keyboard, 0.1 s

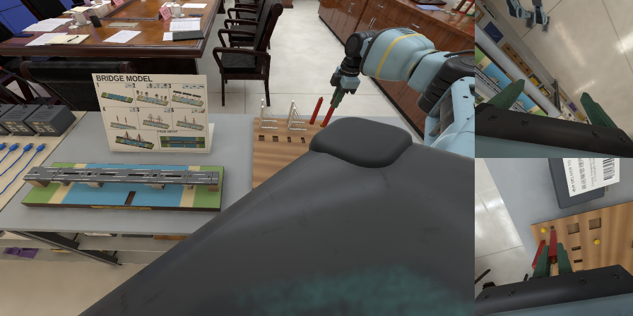R 383 427 624, 1 100 0, -8 0 -100, 13. L -421 212 -30, 0 100 0, -79 0 -62, 110. Base. Head -38 51. Camera 1393, 0 78 63, 100 0 0

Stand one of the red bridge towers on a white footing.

R> a21 r7 s9 x13
